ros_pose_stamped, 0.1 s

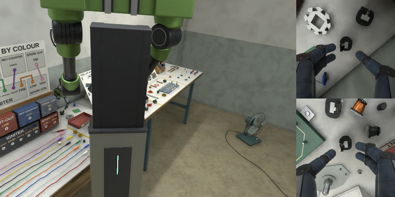R 459 63 60, 0 0 -100, -30 95 0, 39, tips 0 -29 145, 12 27 147, -12 27 147. L 571 381 61, 0 0 -100, 8 100 0, 39, tips 0 29 145, 12 -28 147, -12 -28 147. Base. Camera -962 52 914, 88 -18 -45, -16 -98 9
right_pose: {position: {x: 0.4592, y: 0.0631, z: 0.0596}, orientation: {x: 0.152, y: -0.988, z: -0.001, w: 0.001}}
right_gripper: {position: 0.0389}
right_thumb: {thumb_x: 0.0000, thumb_y: -0.0286, thumb_z: 0.1452}
right_index: {index_x: 0.0115, index_y: 0.0274, index_z: 0.1467}
right_middle: {middle_x: -0.0115, middle_y: 0.0274, middle_z: 0.1467}
left_pose: {position: {x: 0.5709, y: 0.3814, z: 0.0611}, orientation: {x: 0.039, y: 0.999, z: -0.001, w: 0.000}}
left_gripper: {position: 0.0393}
left_thumb: {thumb_x: 0.0000, thumb_y: 0.0288, thumb_z: 0.1455}
left_index: {index_x: 0.0115, index_y: -0.0276, index_z: 0.1466}
left_middle: {middle_x: -0.0115, middle_y: -0.0276, middle_z: 0.1466}
base: {forward: 0.0000, left: 0.0000, turn_left: 0.000}

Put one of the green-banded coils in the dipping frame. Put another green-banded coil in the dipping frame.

right_pose: {position: {x: 0.4546, y: 0.0621, z: 0.0353}, orientation: {x: 0.153, y: -0.988, z: -0.002, w: 0.001}}
right_gripper: {position: 0.0392}
right_thumb: {thumb_x: 0.0000, thumb_y: -0.0289, thumb_z: 0.1453}
right_index: {index_x: 0.0115, index_y: 0.0277, index_z: 0.1468}
right_middle: {middle_x: -0.0115, middle_y: 0.0277, middle_z: 0.1468}
left_pose: {position: {x: 0.5654, y: 0.3819, z: 0.0363}, orientation: {x: 0.043, y: 0.999, z: -0.002, w: 0.000}}
left_gripper: {position: 0.0398}
left_thumb: {thumb_x: 0.0000, thumb_y: 0.0291, thumb_z: 0.1455}
left_index: {index_x: 0.0115, index_y: -0.0279, index_z: 0.1467}
left_middle: {middle_x: -0.0115, middle_y: -0.0279, middle_z: 0.1467}
base: {forward: 0.0001, left: 0.0000, turn_left: 0.000}
